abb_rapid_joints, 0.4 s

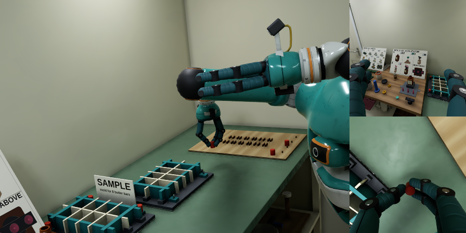R joints 124 27 107 124 82 81 -126, 259 -526 897, -1 0 -100, -100 -5 1, 5, tips 0 -10 145, 12 11 146, -12 13 146. L joints 73 76 2 134 -119 64 -50, 512 169 1260, 86 -50 -7, -51 -86 -8, 126, tips 0 75 145, 12 -74 147, -12 -74 147. Torso joints 402. Base. Camera 789 851 1394, -27 -93 -25, -94 31 -11
T_ROB_R: MoveAbsJ [124.4,27.0,107.1,124.1,81.9,81.0,-126.0], vmax, fine, tool0;
T_ROB_R: g_MoveTo 5.1;
T_ROB_R: Set_thumb [0.0,-10.5,144.7];
T_ROB_R: Set_index [11.5,10.6,145.7];
T_ROB_R: Set_middle [-11.5,12.8,146.2];
T_ROB_L: MoveAbsJ [73.2,75.8,1.8,133.5,-118.7,63.7,-50.3], vmax, fine, tool0;
T_ROB_L: g_MoveTo 126.1;
T_ROB_L: Set_thumb [0.0,75.1,145.4];
T_ROB_L: Set_index [11.5,-74.1,146.5];
T_ROB_L: Set_middle [-11.5,-74.1,146.5];
Set_torso [402.4];
Set_base [0.0,0.0,0.0];

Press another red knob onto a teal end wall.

T_ROB_R: MoveAbsJ [127.9,9.7,109.6,125.4,82.7,82.4,-113.4], vmax, fine, tool0;
T_ROB_R: g_MoveTo 0.0;
T_ROB_R: Set_thumb [0.0,12.3,132.3];
T_ROB_R: Set_index [11.5,-6.5,137.5];
T_ROB_R: Set_middle [-11.5,-6.3,137.0];
T_ROB_L: MoveAbsJ [73.1,75.8,2.0,133.5,-118.6,63.5,-50.4], vmax, fine, tool0;
